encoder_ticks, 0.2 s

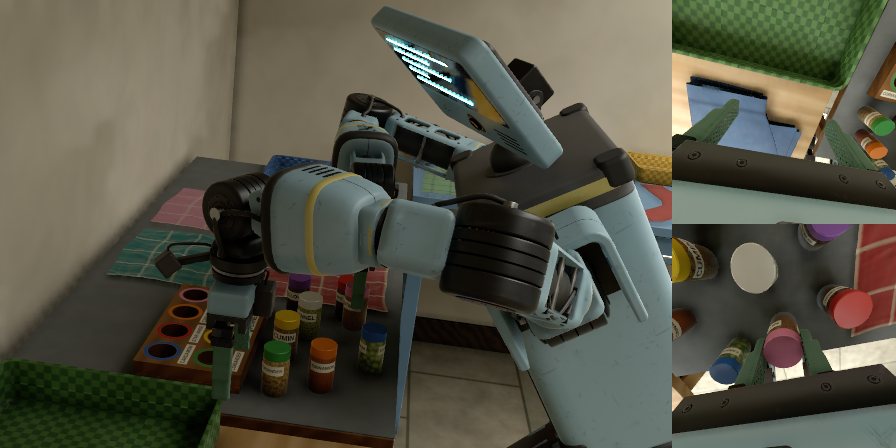R joints 133 25 -95 128 -82 83 -79, 349 -61 88, -1 0 -100, 1 -100 0, 41. L joints -3 124 38 103 116 -82 32, 486 379 182, 0 0 -100, 0 -100 0, 110. Torso joints 338. Base. Camera 329 1273 720, 5 -93 -35, -99 -9 11
3557,2336,968,3504,1116,2997,1153,41,2010,3462,2476,3219,3371,1120,2408,110,338,0,0,2048

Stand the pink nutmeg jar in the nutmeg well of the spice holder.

3607,2336,1009,3491,1186,3027,1142,37,2009,3461,2475,3219,3371,1120,2408,110,338,0,0,2048
